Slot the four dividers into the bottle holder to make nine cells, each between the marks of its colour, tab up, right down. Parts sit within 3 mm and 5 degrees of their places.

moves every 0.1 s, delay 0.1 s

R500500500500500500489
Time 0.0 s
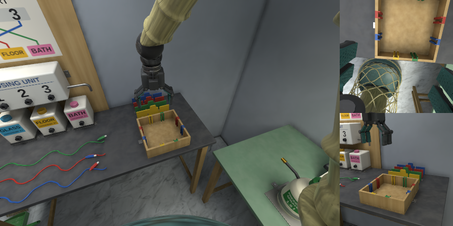C542 R479601374500600499599500515112e533463301

R499501503500498500500
R498504509500494500477
R496509519500488500500
R493514531500481500488
R491518542500474500500
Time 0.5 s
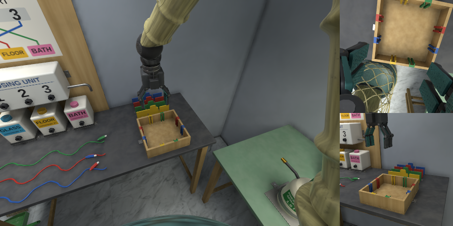C542 R478604380501600499596500528086e534465307

R489522549500469500487
R489524551501467500500
R488524552501467500486
R488523552501467500500
R488523552501466501487
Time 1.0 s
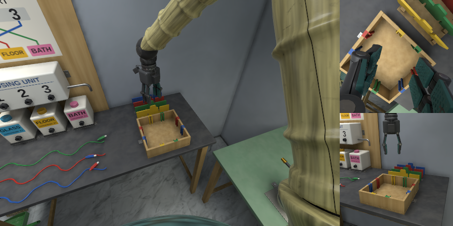C542 R472616406501600498564501577053e538484332

R488524552501466501500e506550541
R489524553501467500488e502552538
R489523553502467500500
R488523552502466501500
R488523548501468501500
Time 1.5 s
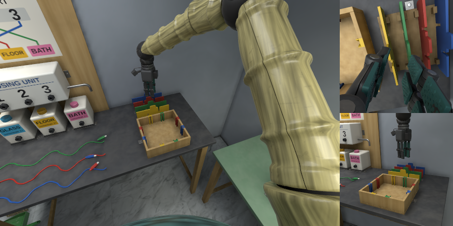C542 R467628432501600499513501599031e539512354

R490524544501472500500
R492523534502479500500
R494520521502486500500
R496513510502492501500
R498508503
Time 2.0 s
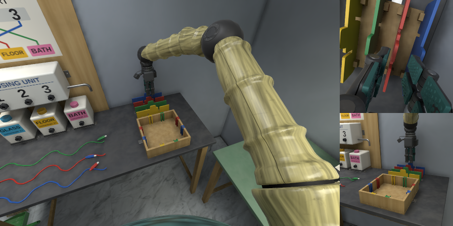C542 R463640452500600499468501595031e532537364

R499504501501500500500
hold
hold
hold
R500500499
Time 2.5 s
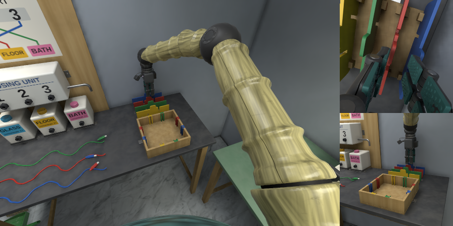C542 R462643453500600500465500594031e531539365

R498504495
R496510491499499500500
R496517491
R497522495499500500494e499513503
R499519498e500512503
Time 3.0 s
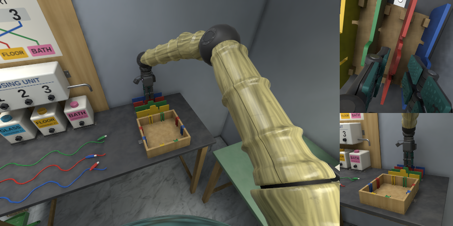C542 R461648450500600499465501594031e531540365

R500513500e500508502
R500505500
hold
hold
R500500499500500500475
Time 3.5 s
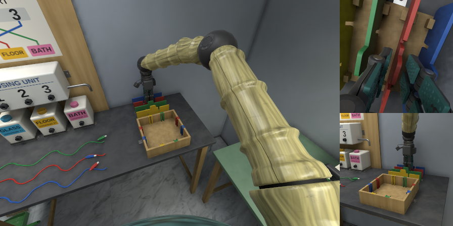C542 R460653450500600499465501594025e531544366

hold
hold
hold
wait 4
R500496500
R500492500
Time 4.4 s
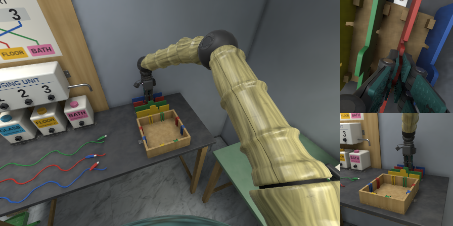C542 R461653450500600499465501594005e531544366

R500485500
R500479500
R500468500
R500461498
R502460492
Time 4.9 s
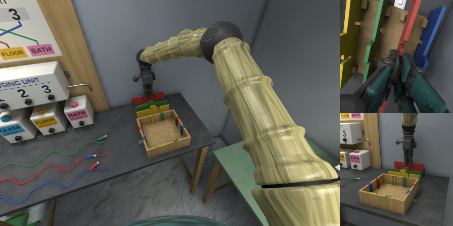C542 R461641450500600499465501594005e532538365

R505465485e515472491
R511474472e523466488
R516483459e529461485
R519491447e533460482
R521497440
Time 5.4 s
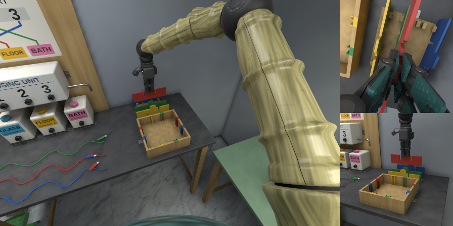C542 R466627436500600500465500594005e541520358

R523500437
R523500438
R520503444e524474481
R517506452
R512514466
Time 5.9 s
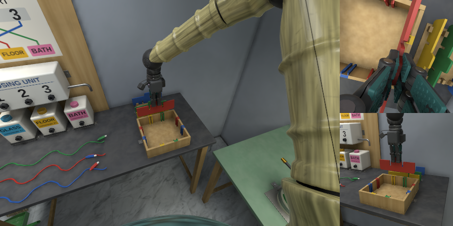C542 R477627404500600500465500594005e557500347

R508519480499499500500
R503518491
R501512497
R500506499
hold
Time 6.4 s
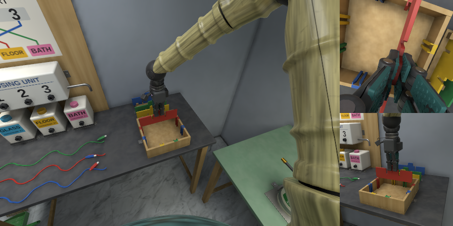C542 R480635396500600499464501593005e558499345

hold
hold
R501501501500501498500
R502503502501501496500
R501507501501500496500
R499510500
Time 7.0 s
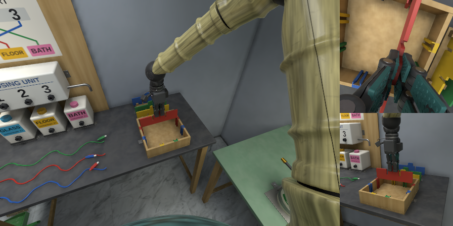C542 R481636397503600499465502594005e556499345

R498510500
R499509499
R500509499500500501500
R501510500499500503500
R502512501499500503500
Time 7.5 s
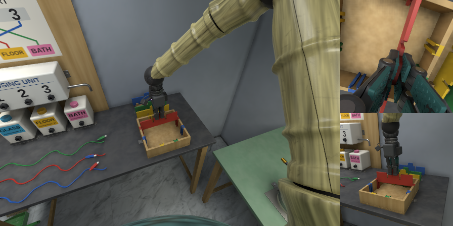C542 R481641397504600500465502594005e553501347

R502514501499500503500
R500514500
R500514500
R500513500e497508505
R499511500e498507504
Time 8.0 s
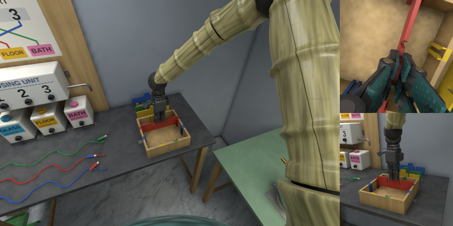C542 R481649397500600498465502594005e554506350

R500507500e498504503
R500504500e498502502
Re499501501
hold
hold
